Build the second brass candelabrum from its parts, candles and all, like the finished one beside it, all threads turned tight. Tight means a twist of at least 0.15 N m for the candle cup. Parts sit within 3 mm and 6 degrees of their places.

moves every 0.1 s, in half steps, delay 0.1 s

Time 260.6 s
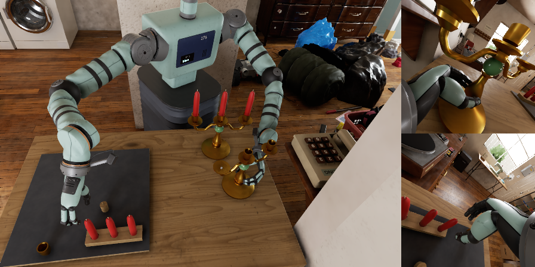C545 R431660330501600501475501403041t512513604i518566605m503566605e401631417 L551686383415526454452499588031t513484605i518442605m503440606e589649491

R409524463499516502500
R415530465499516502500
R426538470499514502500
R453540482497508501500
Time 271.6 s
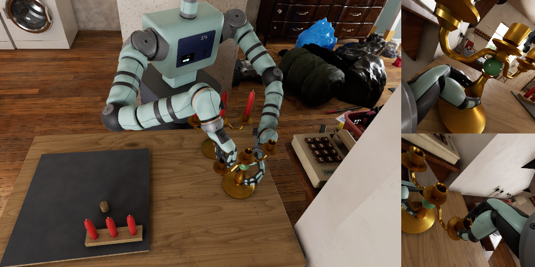C545 R528651371500600495566496425018t512519604i513560606m505538554e444637400 L551686383415526454452499588031t513485605i518442605m504440605e589649491

Rt484506500i514493500
Rt489508500i510492500m500500502
Rt497509500i503492500
Rt505510500i497491499
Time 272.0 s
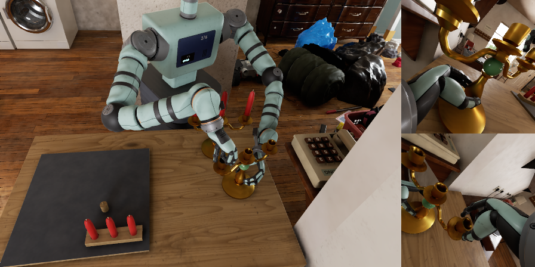C545 R528651371500600495566496425013t497521604i527556606m505538556e444637400 L551686383415526454452499588031t513485605i518442605m504440605e589649491

Rt508511500i494490498
Rt508506500i495493498m500500501
Rt508505499i495495498
Rt509505499i495495498
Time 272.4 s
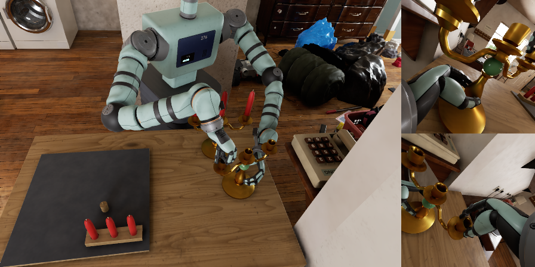C545 R528651371500600495566496425005t498527605i526551606m505538557e444637400 L551686383415526454452499588031t513485605i518442605m504440605e589649491

Rt510505499i494496498
Rt511505499i494495498
Rt511506498i493495497
Rt511507498i493494498
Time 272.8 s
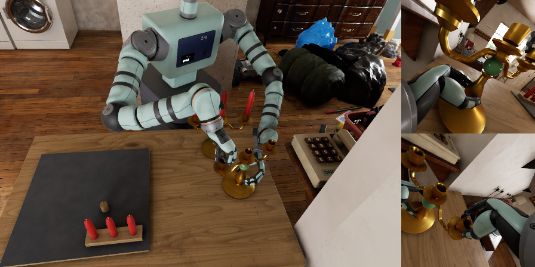C545 R528651371500600495566496425010t503523605i521554606m505538558e444637400 L551686383415526454452499588031t513485605i518442605m504440605e589649491

Rt510508498i494493498
Rt509509498
Rt504499500i497501500
Rt502496500i498504500
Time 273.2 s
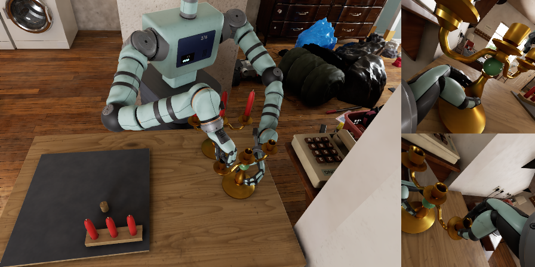C545 R528651371500600495566496425014t512521605i513557606m505538558e444637400 L551686383415526454452499588031t513485605i518442605m504440605e589649491

Rt501496500i499504500
Rt496497499i504503499
Rt489500499i510499499
Rt484505500i515495500
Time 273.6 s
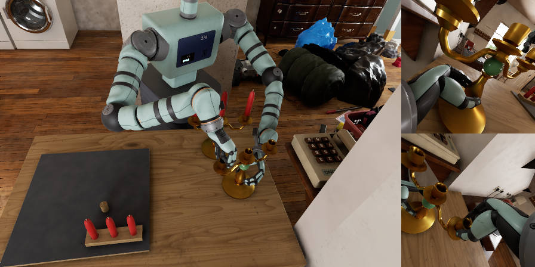C545 R528651371500600495566496425019t513518605i512561606m505538558e444637400 L551686383415526454452499588031t513485605i518442605m504440605e589649491

Rt485508500i514493500
Rt492509500i507492500
Rt501510500i499491499
Rt507511499i494490498
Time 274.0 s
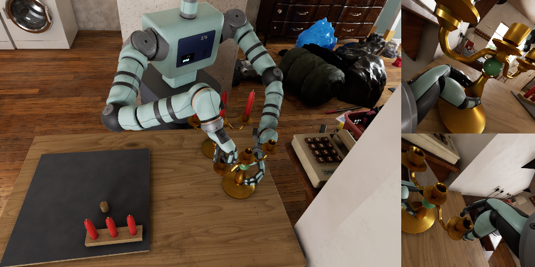C545 R528651371500600495566496425011t496523605i528555606m505538558e444637400 L551686383415526454452499588031t513485605i518442605m504440605e589649491

Rt509507500
hold
Rt509504499i496495498
Rt509505499i494495498
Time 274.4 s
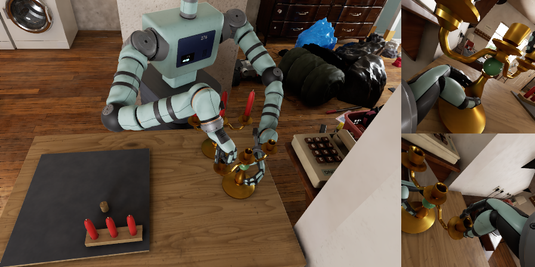C545 R528651371500600495566496425005t499527605i525551605m505538558e444637400 L551686383415526454452499588031t513485605i518442605m504440605e589649491

Rt511505499i493496498
Rt511506498i492495498
Rt512507498i493494498
Rt511508498i494493498
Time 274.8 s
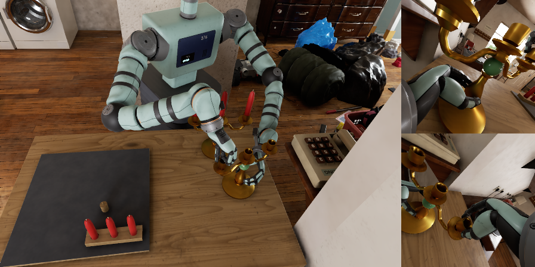C545 R528651371500600495566496425011t504523605i520555606m505538558e444637400 L551686383415526454452499588031t513485605i518442605m504440605e589649491

Ri496492498
Rt505500500i497500500
Rt503498499i498503500
Rt502496499i499505500
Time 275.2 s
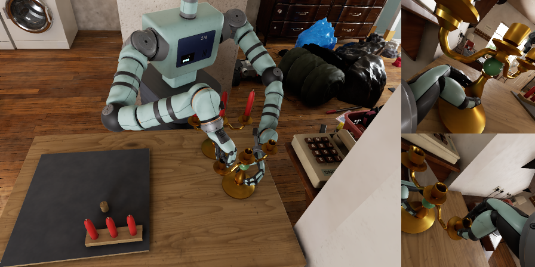C545 R528651371500600495566496425014t512521605i513557606m505538558e444637400 L551686383415526454452499588031t513485605i518442605m504440605e589649491

Rt499497499i501503499 Lt498480495m501507498
Rt491499500i507501500
Rt485503500i513496500
Rt483507500i515493500
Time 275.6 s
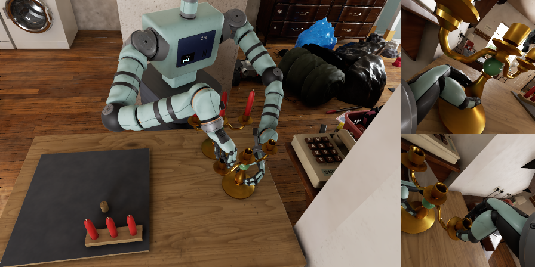C545 R528651371500600495566496425020t511517604i514561606m505538558e444637400 L551686383415526454452499588031t513484605i518442605m504440605e589649491

Rt489508500i510492500
Rt498510500i502492499
Rt506511499i496490498
Rt508510499i494490497
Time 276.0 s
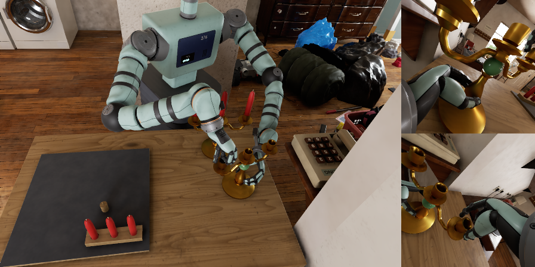C545 R528651371500600495566496425009t496524604i528553606m505538558e444637400 L551686383415526454452499588031t513484605i518442605m504440605e589649491

Rt509506500i496494499
Ri495495499
Rt509504499i494495498
Rt510505499i493495498
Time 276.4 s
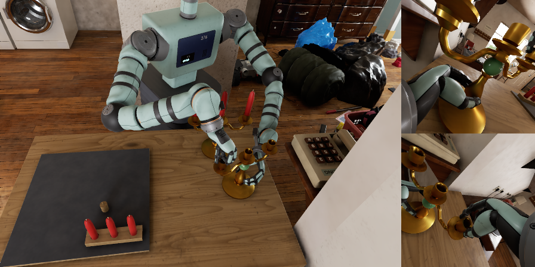C545 R528651371500600495566496425006t499526604i525551606m505538558e444637400 L551686383415526454452499588031t513484605i518442605m504440605e589649491

Rt511505498i493495497
Rt511506498i493494497
Rt511508498i494493498
Rt510509498i495492498
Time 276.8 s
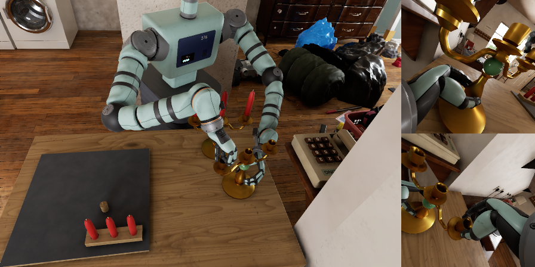C545 R528651371500600495566496425012t505522604i518556606m505538558e444637400 L551686383415526454452499588031t513484605i518441605m504440605e589649491

hold
Rt504499500i498501500
Rt502496500i499504500
Rt501496500
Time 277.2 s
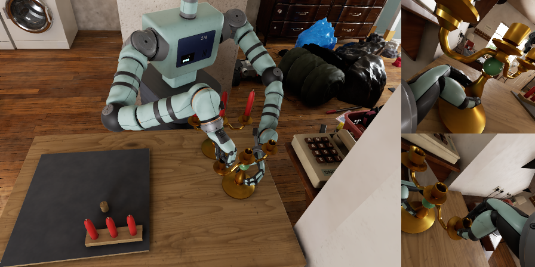C545 R528651371500600495566496425014t513521605i512557606m505538558e444637400 L551686383415526454452499588031t513484605i518441605m504440605e589649491

Rt495498499i505503499
Rt488501500i512499500
Rt483506500i515495500
Rt486508500i512492500
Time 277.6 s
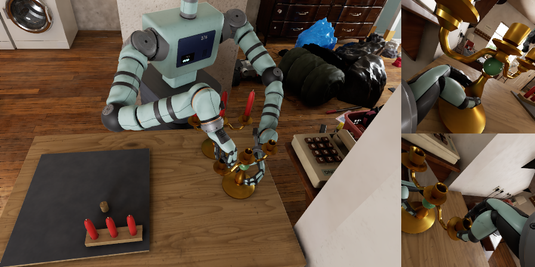C545 R528651371500600495566496425019t509517604i517561606m505538558e444637400 L551686383415526454452499588031t513484605i518441605m504440605e589649491

Rt494509499i505491499
Rt503510499i498490498
Rt508511499i495490498
Rt509506500i495493499
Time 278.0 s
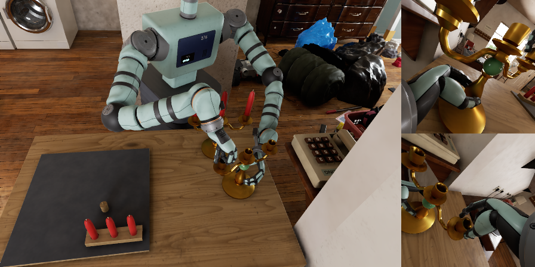C545 R528651371500600495566496425006t497526604i527551605m505538558e444637400 L551686383415526454452499588031t513484605i518441605m504440605e589649491

Ri495495499
Rt509504500i495495498
Rt509505499i494495498
Rt510505499i493495498
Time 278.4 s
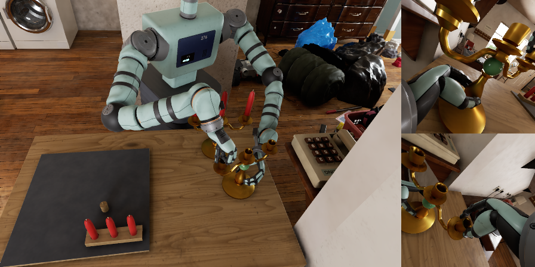C545 R528651371500600495566496425007t500525605i524552606m505538558e444637400 L551686383415526454452499588031t513484605i518441605m504440605e589649491

Rt511506498i493495498
Rt512507498i493494498
Rt511508498i494493498
hold
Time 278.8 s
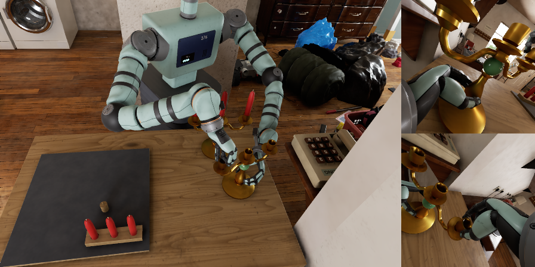C545 R528651371500600495566496425013t507521605i517556606m505538558e444637400 L551686383415526454452499588031t513484605i518441605m504440605e589649491

Rt504500499i497501499
Rt503497499i499503499
Rt502496500i499504500
Rt497497500i502503500
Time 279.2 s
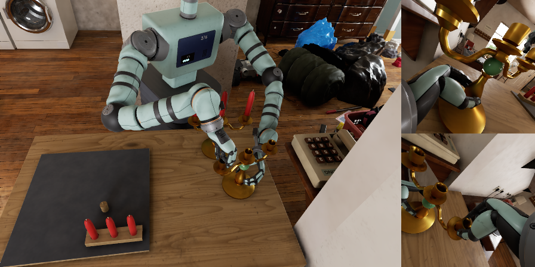C545 R528651371500600495566496425016t513520604i512559606m505538558e444637400 L551686383415526454452499588031t513484605i518441605m504440605e589649491

Rt490500500i509500500
Rt484504500i514496500
Rt484508500i514493500
Rt491509500i508492500
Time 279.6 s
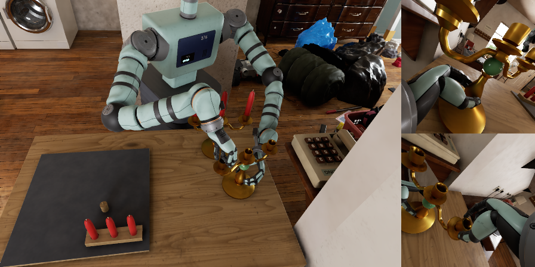C545 R528651371500600495566496425018t505518604i520560606m505538558e444637400 L551686383415526454452499588031t513484605i518441605m504440605e589649491

Rt500510500i501491499
Rt507511499i496490498
Rt508510499i494491498
Rt508506500i495494499
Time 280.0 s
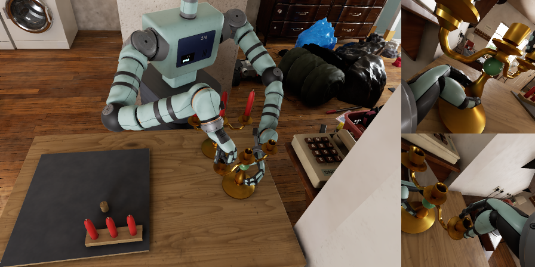C545 R528651371500600495566496425005t497527605i527551605m505538558e444637400 L551686383415526454452499588031t513484605i518441605m504440605e589649491

Rt509504499i495495498
Rt509504499i494495497
Rt510505499i493495498
Rt511506499i493495498 Lt499480495i500512497m499508498
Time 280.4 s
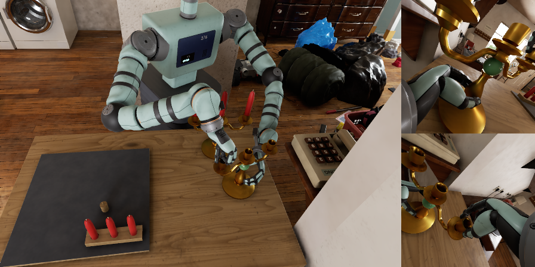C545 R528651371500600495566496425007t500525604i524552606m505538558e444637400 L551686383415526454452499588031t513484605i518441605m504440605e589649491

Rt512507498i493494498
Rt512508498i494493498
hold
Rt507510497
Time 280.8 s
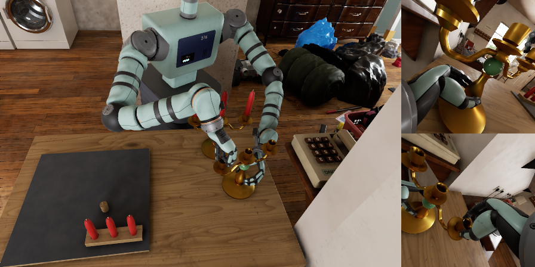C545 R528651371500600495566496425013t508521605i516556606m505538558e444637400 L551686383415526454452499588031t513484605i518442605m503440606e589649491

Rt503498499i498502499
Rt502496499i498505499
Rt499496500i499504500
Rt493498500i506502500
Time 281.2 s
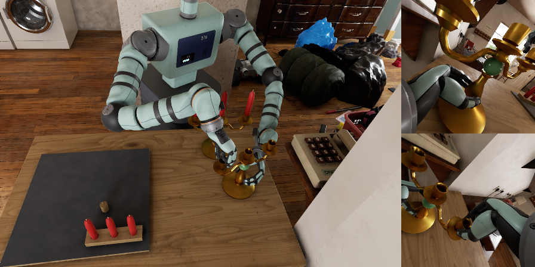C545 R528651371500600495566496425017t513519604i512559606m505538558e444637400 L551686383415526454452499588031t513484605i518442605m503440606e589649491

Rt486502500i512497500
Rt484507500i516493500
Rt488508500i511492500
Rt497509500i504492499
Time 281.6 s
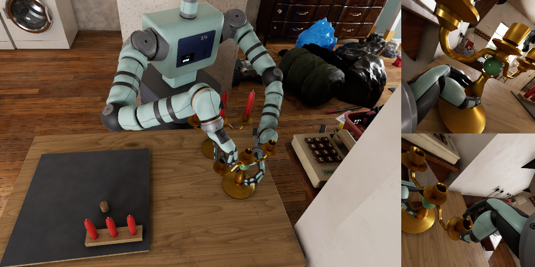C545 R528651371500600495566496425017t502519604i523559606m505538558e444637400 L551686383415526454452499588031t513484604i518442605m503440606e589649491

Rt504510500i497491499
Rt508511499i494490498
R501498503t508507500i495494499
Rt508505499i495495498
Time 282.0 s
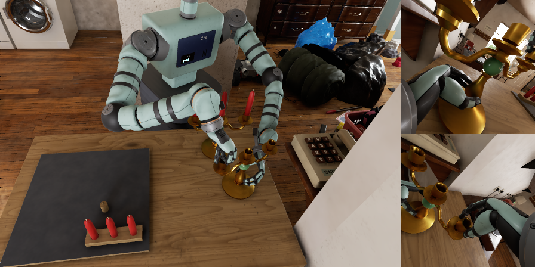C545 R528651371500600495566496425005t498527604i526550606m505538558e444637400 L551686383415526454452499588031t513484604i518442605m503440606e589649491

Rt509505500i495495498
Rt510505499i494496498
Rt511505499i494496498
Rt512506498i493495498
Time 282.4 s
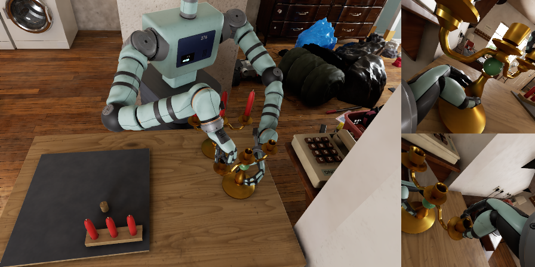C545 R528651371500600495566496425008t500525605i523553606m505538558e444637400 L551686383415526454452499588031t513484604i518442605m503440606e589649491

Rt512507498i493494498
Rt511508498i494493498
hold
Rt505500500i498501500
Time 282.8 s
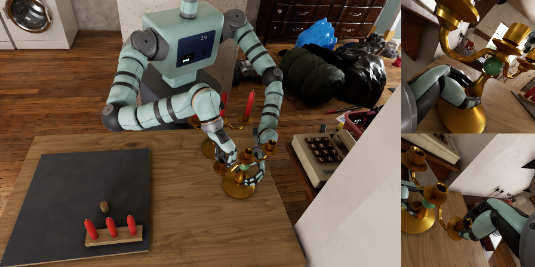C545 R528651371500600495566496425014t509521605i514556606m505538558e445637400 L551686383415526454452499588031t513484604i518442605m503440606e589649491

Rt503497500i499504500
Rt501496500i499505500
Rt496497499i503503499
Rt489500499i510500499
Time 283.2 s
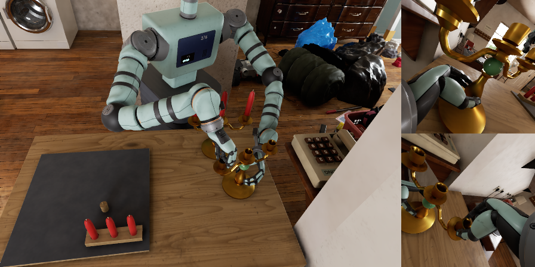C545 R528651371500600495566496425018t513518605i512560606m505538558e445637400 L551686383415526454452499588031t513484604i518442605m503440606e589649491

Rt484505500i515495500
Rt485508500i514493500
Rt493509500i507492500
Rt501510499i499491499
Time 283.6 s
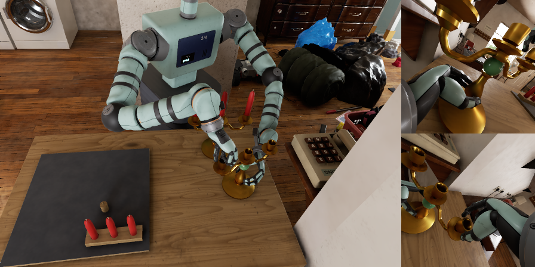C545 R528651371500600495566496425015t499520605i526558606m505538558e445637400 L551686383415526454452499588031t513484604i518442605m503440606e589649491

Rt507511499i494490498 Lt498481495m501508497
Rt509507500
hold
Rt509505500i496495499
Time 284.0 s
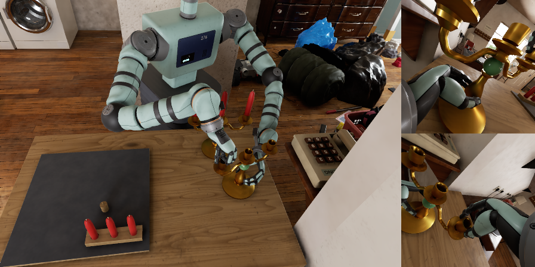C545 R528651371500600495566496425004t498527604i525551605m505538558e444637400 L551686383415526454452499588031t513484604i518442605m504440605e589649491

Rt510505499i495496498
Rt511505499i494496498
Rt512505498i493495498
Rt512506498i493494498
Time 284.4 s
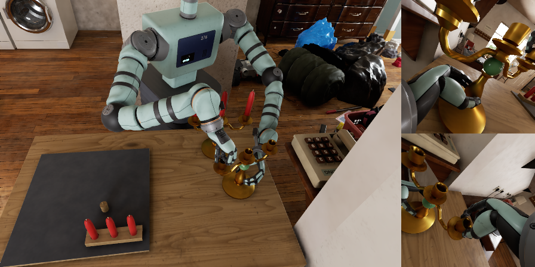C545 R528651371500600495566496425009t502524604i522553606m505538558e444637400 L551686383415526454452499588031t513484604i518442605m504440605e589649491

Rt511508498i493493498
Rt509509498
Rt505501500i496501500
Rt503498500i498504500
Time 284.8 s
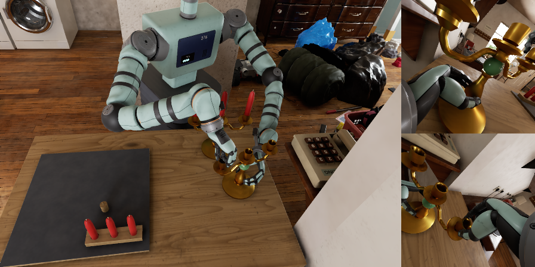C545 R528651371500600495566496425014t510521605i514556606m505538558e444637400 L551686383415526454452499588031t513484604i518442605m504440605e589649491

Rt503496500i499505500
Rt499497499i501504499
Rt492499500i507501500
Rt485503500i513497500
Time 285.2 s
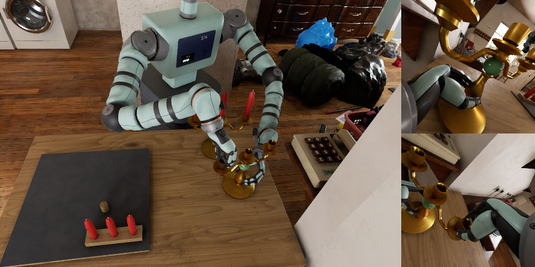C545 R528651371500600495566496425019t513517605i512561606m505538558e445637400 L551686383415526454452499588031t513484604i518442605m504440605e589649491

Rt484507500i516493500
Rt489509500i510492500
Rt498510499i502491499
Rt506511499i496490498
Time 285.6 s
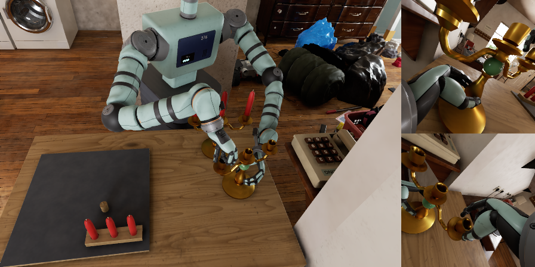C545 R528651371500600495566496425013t497522605i528556606m505538558e445637400 L551686383415526454452499588031t513484604i518442605m504440605e589649491

Rt508510499i494490498
Rt509506500i496494499
Ri496495499
Rt510504500i495496498
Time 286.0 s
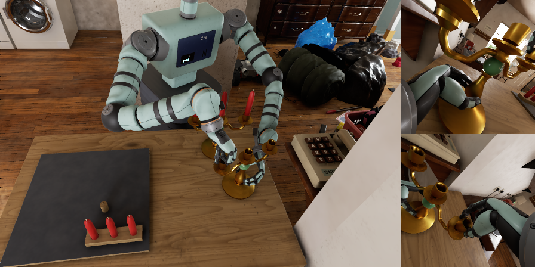C545 R528651371500600495566496425004t498527604i526550606m505538558e444637400 L551686383415526454452499588031t513484604i518442605m504440605e589649491

Rt511505499i494496498
Rt512505498i493496497
Rt512506498i493495498
Rt512507498i493494498
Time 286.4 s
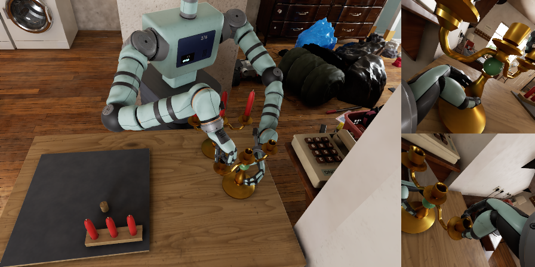C545 R528651371500600495566496425010t503523604i521554606m505538558e444637400 L551686383415526454452499588031t513484604i518442605m504440605e589649491

Ri494493498
Rt508509498
Rt504499500i498502500
Rt503496500i499505500
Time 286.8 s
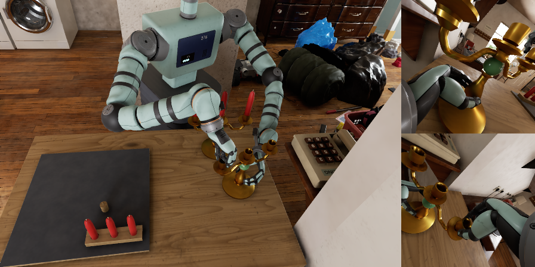C545 R528652371500600495566496425014t511521605i513557606m505538558e444637400 L551686383415526454452499588031t513484604i518442605m504440605e589649491

Rt501496500
Rt495498500i505503500
Rt487501500i511499500
Rt483506500i515494500
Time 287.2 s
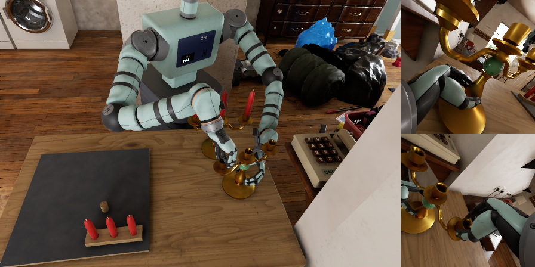C545 R528651371500600495566496425020t513517605i513561606m505538558e445637400 L551686383415526454452499588031t513484604i518442605m504440605e589649491

Rt486508500i512492500
Rt495509499i506492499
Rt503511499i498491498
Rt508511499i495490498
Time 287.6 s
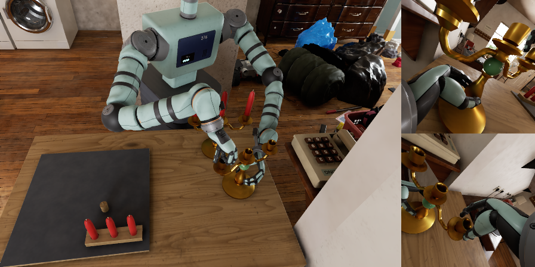C545 R528651371500600495566496425010t496523605i528554606m505538558e445637400 L551686383415526454452499588031t513484604i518442605m504440605e589649491

Rt509507500i495493499
Ri495495499
Rt509505499
Rt509505499i494496498
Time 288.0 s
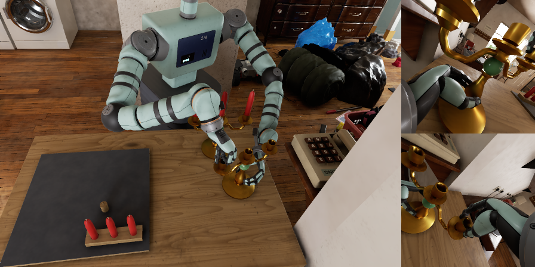C545 R528651371500600495566496425005t499526605i525551606m505538558e444637400 L551686383415526454452499588031t513484604i518442605m504440605e589649491

Rt511505498i494496497
Rt511506498i493495497
Rt511507498i493494498
Rt511508498i494493498
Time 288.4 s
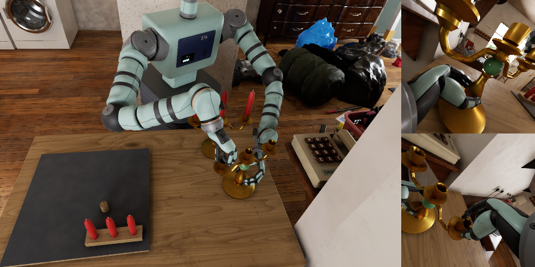C545 R528652371500600495566496425011t504522604i520555605m505538558e444637400 L551686383415526454452499588031t513484604i518442605m504440605e589649491

hold
Rt505500500i497501500
Rt503497499i499504500
Rt502496499i499505500
